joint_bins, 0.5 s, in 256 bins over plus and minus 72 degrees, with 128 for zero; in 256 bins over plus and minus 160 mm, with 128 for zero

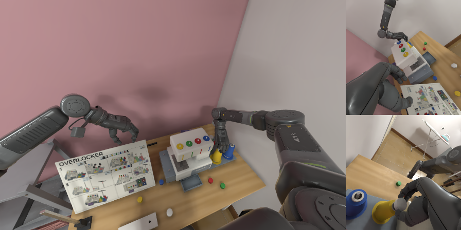R joints 74 55 -104 63 -72 96 21, 369 -452 161, -1 -1 -100, -97 26 0, 23, tips 15 26 124, 24 64 125, 6 64 125, -10 43 56, -22 42 51. L joints 77 36 -68 98 99 -74 -31, 432 56 379, -1 2 -100, 1 100 2, 39, tips 15 -20 125, 23 -75 126, 6 -74 125, -10 -40 66, -22 -39 60. Torso joints 399. Base. Camera 73 -30 781, 72 -26 -64, -33 -94 0

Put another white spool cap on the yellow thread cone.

126 127 128 126 128 127 127 22 128 128 128 128 128 128 128 128 128 128 128 128 128 128 128 128 128 128 128 128 128 128 105 128 128 128 128 128 128 128 128 128 128 128 128 128 128 128 128 128 128 128
